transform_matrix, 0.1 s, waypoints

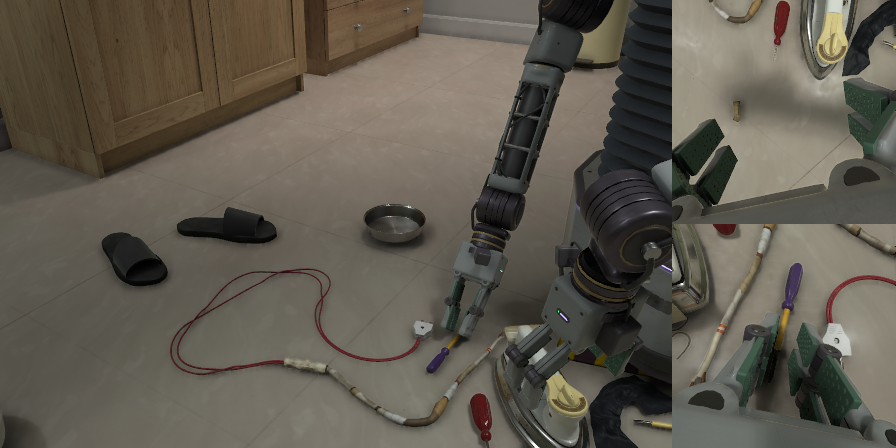R 461 -205 32, 59 28 -76, 43 -90 0, 22. L 600 136 245, -2 -18 -98, -100 8 0, 112. Camera 1084 489 756, -41 -77 -49, -88 48 -2
right matrix: 0.685 0.432 0.586 0.461 0.330 -0.902 0.279 -0.205 0.649 0.003 -0.761 0.032; gripper: 0.022
left matrix: -0.081 -0.997 -0.018 0.600 -0.981 0.083 -0.176 0.136 0.177 0.003 -0.984 0.245; gripper: 0.112

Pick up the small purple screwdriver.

right matrix: 0.695 0.427 0.579 0.460 0.324 -0.904 0.278 -0.205 0.642 -0.005 -0.767 0.027
left matrix: -0.082 -0.996 -0.018 0.601 -0.981 0.084 -0.176 0.134 0.177 0.004 -0.984 0.244
